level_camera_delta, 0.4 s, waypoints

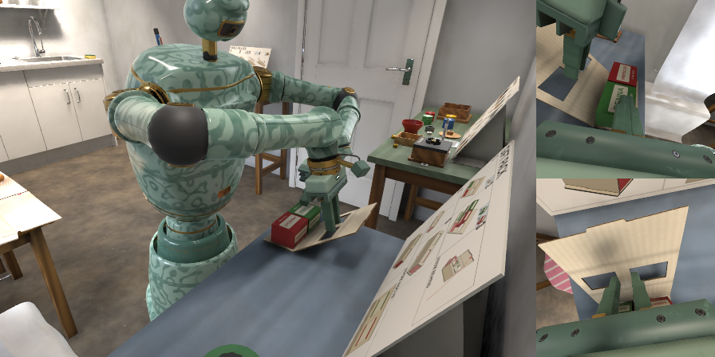R 149 393 590, 20 97 -14, -53 -1 -85, 19. L 99 395 691, -50 36 -79, -85 0 53, 0. Base. Camera 456, 1 44 90, 100 -2 0

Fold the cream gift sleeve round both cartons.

R475477517492501486494 L500506500502500499500 B500500500
